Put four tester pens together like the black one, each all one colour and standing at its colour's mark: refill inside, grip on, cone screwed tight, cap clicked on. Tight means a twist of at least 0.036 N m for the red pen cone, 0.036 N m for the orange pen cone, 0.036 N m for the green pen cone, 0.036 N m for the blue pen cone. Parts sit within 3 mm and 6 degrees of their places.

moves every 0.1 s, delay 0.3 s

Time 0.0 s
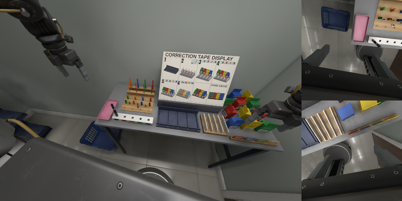C549 R618600295500600500596500471110e636502243 L409575349500600500596500472110e381488294

hold
B500500494
B500500479
R501500499 L501500500 B500500461
B500500452
B500500457
B500500473
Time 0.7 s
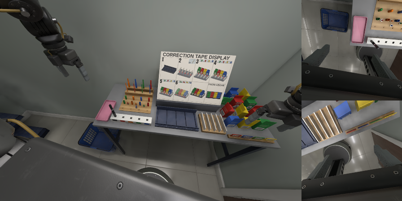C549 R618600295500600500596500471110e637502245 L409576349500600500596500472110e381488293

hold
R496498501 L496501500
hold
hold
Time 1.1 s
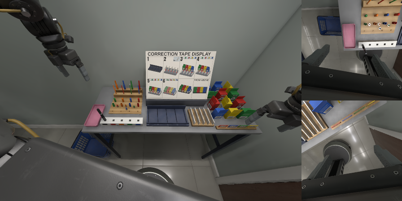C549 R617600295500600500596500471110e635502243 L409575350500600500596500472110e380488295

hold
hold
hold
hold
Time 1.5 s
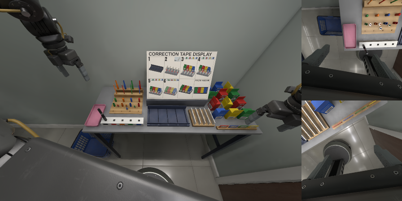C549 R618600295500600500596500471110e637502242 L409576349500600500596500472110e382488294

hold
hold
L499499499500500499500
L497499499501501498500
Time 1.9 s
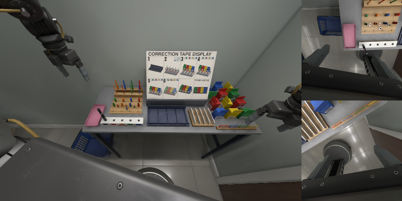C549 R618600295500600500596500471110e636502243 L409575349500600500596500472110e382488295

L494499498502501497500
L492500498502501496500
L491500497503502495500e486506487
L491501497503503494500e483507485
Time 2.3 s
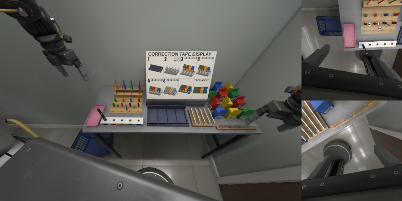C549 R618600295500600500596500471110e636502243 L408575349502600501596499471110e380488294

L491501496504503493500e480510483
L492502495504504492500e477515482
L492504495505505491500e475518480
L493506496506506491500e474522480
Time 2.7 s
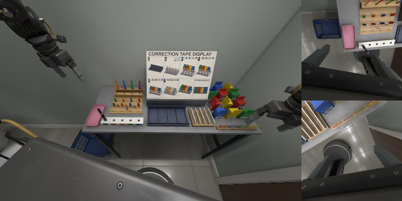C549 R618600295500600500596500471110e636502243 L405575348509599504594493468110e374491289

L496508496507506490500e473526481
L500510497507508488500e473531482
L504510498508509487500e474534483
L509511499509511487500
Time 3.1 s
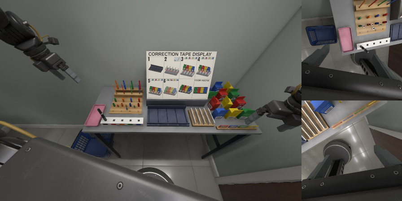C549 R618600295500600500596500471110e636502243 L402577347522597510590484461110e365498281

L515512500510512487500
L521512502511514486500
L528510504512515486500e483547499
L535508505514517486500e486550504
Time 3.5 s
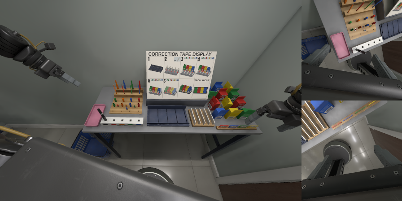C549 R618600295500600500596500471110e636502243 L404581346541590517580474446110e354511275

L543505506515519486500e490551511
L548501506516520486500e497548518
L553498506516520486500e501547524
L556496505516520488500
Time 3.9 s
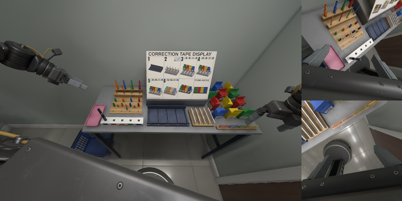C549 R618600295500600500596500471110e636502243 L416585347561576520560471426110e347529274

L556495504515520489500
L552497503513519492500e514529535
L549500502511517494500e517521537
L544504502508515498500e519510539
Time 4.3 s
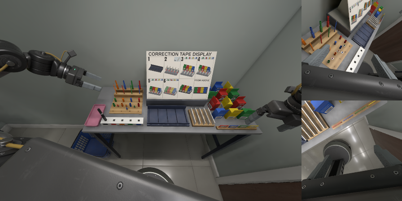C549 R618600295500600500596500471110e636502243 L437585349579560515532481407110e347548283

L538510501504514502500e522504539
L532512501503513505500e523498538
L527514501502512507500e524494535
L524515502502511509500e525488535
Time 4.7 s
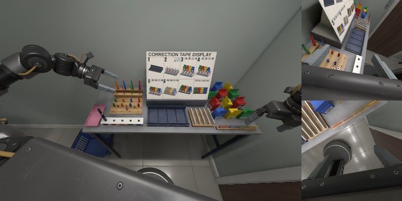C549 R618600295500600500596500471110e636502243 L456586350584553503508492401110e354558298

L519514503502510512500e527479532
L514512504503509514500e527473529
L509510505504509514500e526471525
L503508506505508515500e526470521
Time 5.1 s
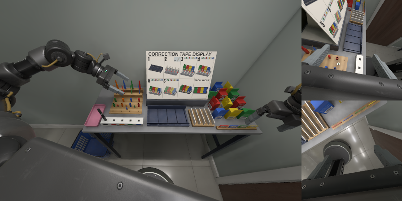C549 R618600295500600500596500471110e636502243 L467591350578562491492495400110e364555312

L498506508506507516500e524465517
L493503511507506516500e524462513
L488500513507505517500e522461509
L484497513506503517500e520461505
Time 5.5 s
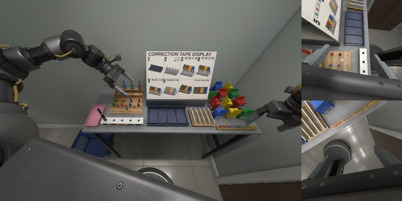C549 R618600295500600500596500471110e636502243 L470595352563577487481498402110e374545323

L480495512505501517500e519462502
L476493512505499516500e517464499
L473492510504497516500e515466496
L470491507503495516500e513468494
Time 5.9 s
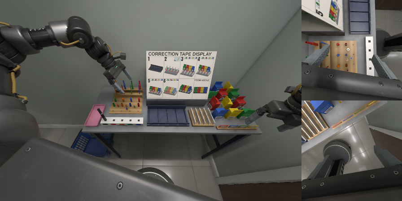C549 R618600295500600500596500471110e636502243 L465595357543590491475502403110e383529326

L469489505501493515500e512470493
L470488503501492514500e510473492
L471489501500491513500e509477492
L474490500500492511500e507480492
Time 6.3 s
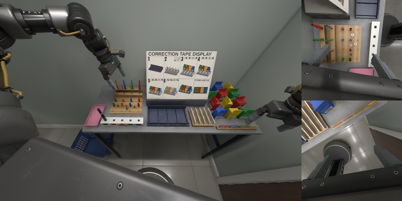C549 R618600295500600500596500471110e636502243 L454592361524597497479502402110e389516325

L477490499500492509500e506483493
L481491499500493508500e505486494
L485493498500494506500e504490495
L490495499500496504500
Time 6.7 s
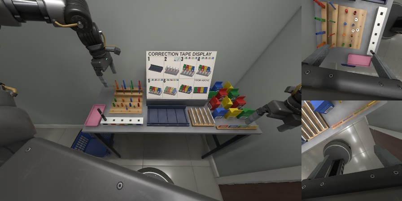C549 R618600295500600500596500471110e636502243 L443587362508600499490500400110e392506322

L494497499
hold
hold
hold
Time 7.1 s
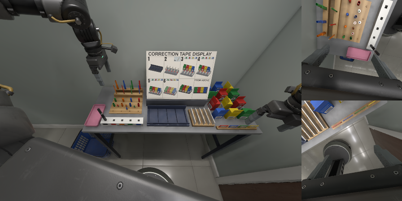C549 R618600295500600500596500471110e636502243 L437584362501600500498500400110e393502319

L500497505500500501460
L499495513500500501460
L497500528500500500460
L495509540500500500460
L494519549500500500460
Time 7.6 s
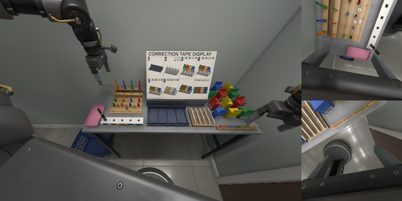C549 R618600295500600500596500471110e636502243 L437584362500600500498500400110e394502319

L494524551501500500460
L494530549501500500461
L495533545
L495537539e525539526
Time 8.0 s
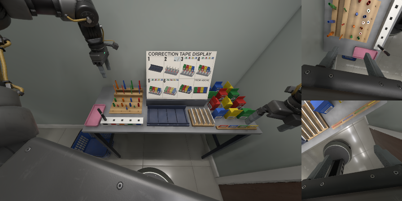C549 R618600295500600500596500471110e636502243 L435587376500600499498499400060e402504326

L496538534e523541523
L497533523
L498525513
L499514504
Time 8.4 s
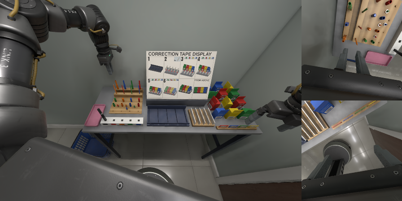C549 R618600295500600500596500471110e636502243 L434599394500600499498499400021e414516336

L500507500e497509502
L500502500e497506501
hold
hold
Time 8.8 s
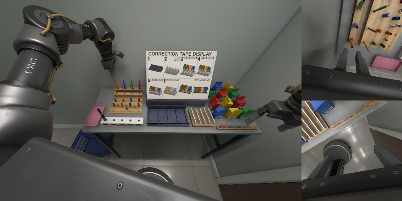C549 R618600295500600500596500471110e636501242 L433610400500600500498500400021e418526340

L500500500500500501500
hold
hold
hold
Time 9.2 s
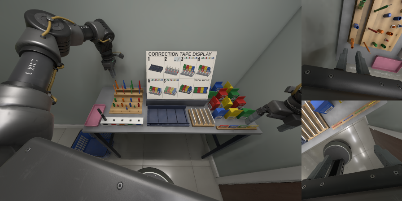C549 R618600295500600500596500471110e636502242 L433611401500600500498500400021e418528341

hold
L499506499
L499512499
L499523499
L500530500
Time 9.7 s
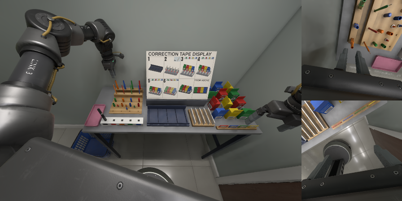C549 R618600295500600500596500471110e636502243 L433611401499600500498500400021e418527341

L500531500
L500524500e495518502
L500515500e495514501
L500508499
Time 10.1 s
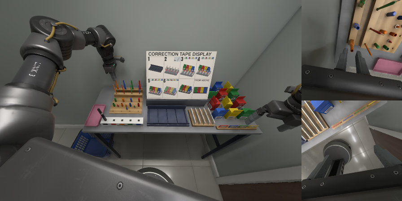C549 R618600295500600500596500471110e636502243 L433618400499600500498500400021e417532342

hold
hold
L500500500
L500500500500500500479
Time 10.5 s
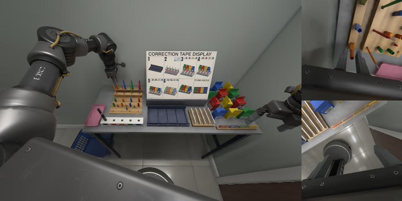C549 R618600295500600500596500471110e636502243 L433626400499600500498500400021e416538343

hold
hold
hold
hold
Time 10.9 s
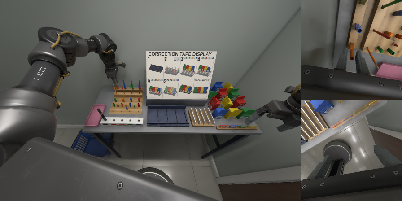C549 R618600295500600500596500471110e636502243 L433626400499600500498500400014e416538343

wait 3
L500492500
L500483500
L500466500
L500454499
L501445496
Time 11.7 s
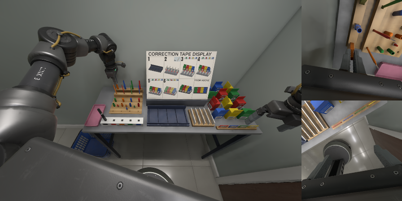C549 R618600295500600500596500471110e636502242 L433625400499600500498500400009e417538343

L502445491
L506448481500500500500e489461484
L509457469e479460479
L512470456e471463475
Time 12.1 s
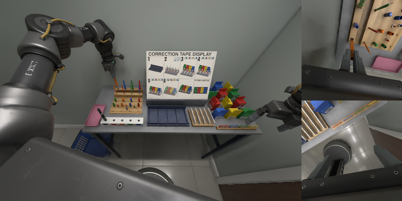C549 R618600295500600500596500471110e636502243 L433609400499600500498500400009e417528341

L514483448e468475477
L516496445e468488481
L517505445e470498485
L517512446e475503489
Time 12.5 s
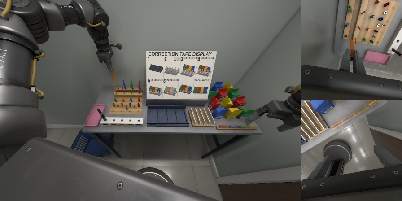C549 R618600295500600500596500471110e636502243 L436591389499600501498501400009e409513333

L516516446e480506493
L516520446e485508496
L516523447e491509500
L516526449e496510503
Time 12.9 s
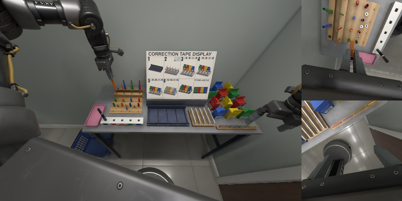C549 R618600295500600500596500471110e636502243 L442592367499600501498501400009e397510327

L515528451e502510506
L515531453
L514532456
L510528467
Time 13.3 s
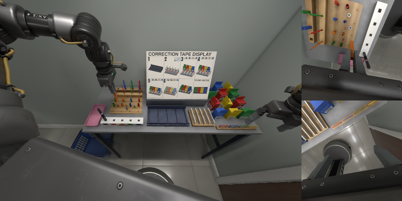C549 R618600295500600500596500471110e636502243 L448600347499600501498501400009e393513326

L506521478
L503513489
L501508495
hold
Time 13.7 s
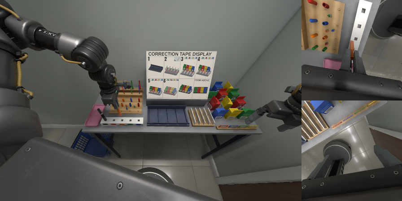C549 R618600295500600500596500471110e636502243 L452612330499600501498501400009e397518331

hold
hold
hold
hold
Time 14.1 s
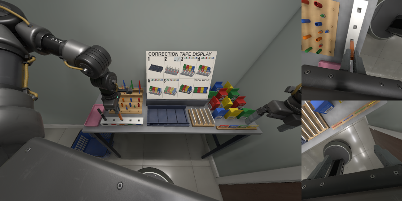C549 R618600295500600500596500471110e636502242 L453616327499600501498500400009e399521333

L500501500
L500503500
L501506500
L501506501
L500506501500501500500
L500506500
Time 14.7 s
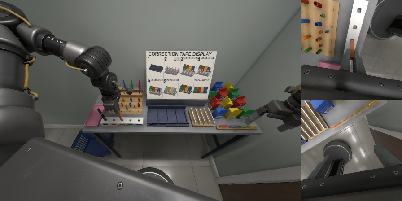C549 R618600295500600500596500471110e636502243 L453617327499600500498500400009e399521333

L500507499
L500506500
L500506500
L500506500
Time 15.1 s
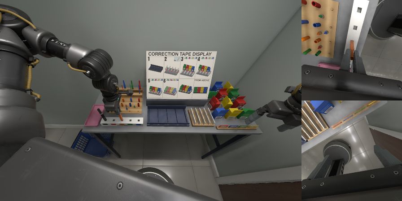C549 R618600295500600500596500471110e636502243 L453619327499600500497500400009e400523334

L500506500
L500506500
L500506500
L500506500
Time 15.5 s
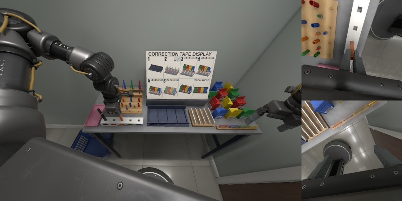C549 R618600295500600500596500471110e636502243 L453622327499600500497500400009e400525335

L500506500
L500506500
L500506500
L500506500500500500512e502502502
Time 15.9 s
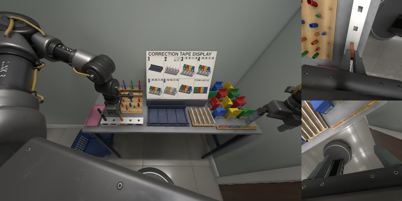C549 R618600295500600500596500471110e636502243 L453624327499600500497500400009e401527335

Le502500501
hold
hold
L500500500
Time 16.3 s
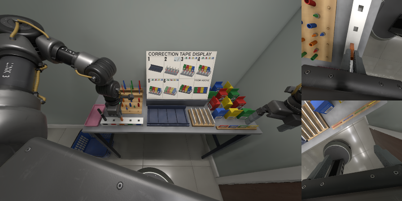C549 R618600295500600500596500471110e636502243 L453627327499600500497500400009e401529336

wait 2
L500492500
L500482500
L500466500
L499456503
L498464522e490476486
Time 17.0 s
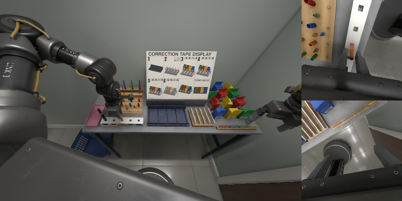C549 R618600295500600500596500471110e636502242 L453626327499600500497500400021e401528336

L496480544e493489492
L494493557e499500499
L494496561e504502503
L494497560e509502506
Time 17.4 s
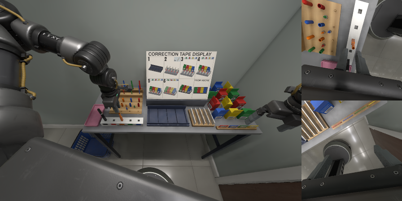C549 R618600295500600500596500471110e636502243 L453612331500600501497501400021e398518331

L495496559501499500500e514502508
L494497559e519501509
L495499559
L494502560
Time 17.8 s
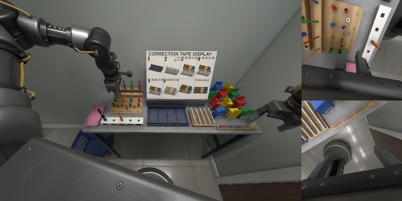C549 R618600295500600500596500471110e636502242 L452609353500600499497499400021e399518331

L495504559
L495509558
L495513555
L496517540
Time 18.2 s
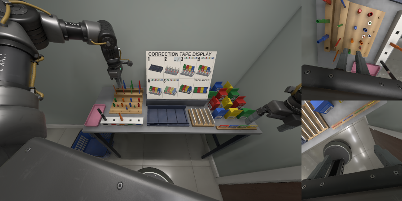C549 R618600295500600500596500471110e636502243 L450608377500600500498500400021e408520336

L498517525
L499514511
L499508504
hold
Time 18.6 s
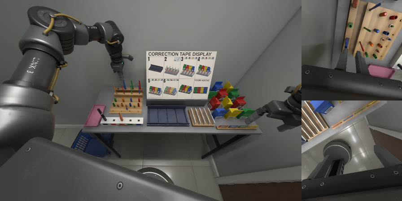C549 R618600295500600500596500471110e636502242 L448613397500600500498500400021e423527342

L500501500500500500500
hold
hold
hold
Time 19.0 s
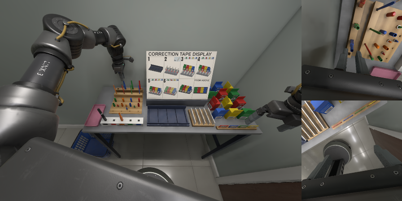C549 R618600295500600500596500471110e636502243 L448617400500600500498500400021e426530343

hold
L500506499
L500512499
L500520500
